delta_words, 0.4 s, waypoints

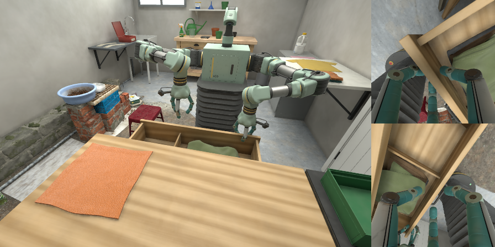R -22 430 724, 1 100 0, 24 0 97, 52, tips 0 -34 147, 29 17 147, -29 17 146. L 302 554 687, 0 100 0, -24 0 -97, 29, tips 0 24 143, 19 -13 142, -18 -12 143. Base. Camera 1358, 0 57 82, 100 -1 0

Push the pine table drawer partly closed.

R up 1 away 1 tipaway 0t500500500i500500500m500499500 L left 3 up 59 away 2 tipnear 1 tipleft 1 open 34t500514505i518493506m479492505
